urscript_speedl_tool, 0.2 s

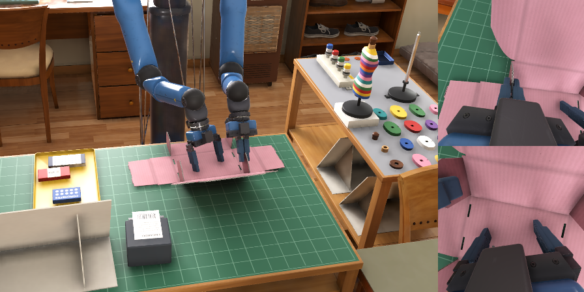R 37 1169 1581, 27 90 -35, -79 1 -61, 93. L 154 1124 1558, 15 78 -61, -97 0 -24, 8. Base. Camera 1190, 4 57 82, 100 -6 0

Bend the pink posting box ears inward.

speedl(in_tool([0.000, 0.000, 0.000, 0.00, 0.00, 0.00]), a=5) # right
rq_move(1) # right
speedl(in_tool([-0.110, -0.001, -0.032, 0.01, -0.19, 0.01]), a=5) # left
rq_move(241) # left
set_base([0.000, 0.000, 0.00])
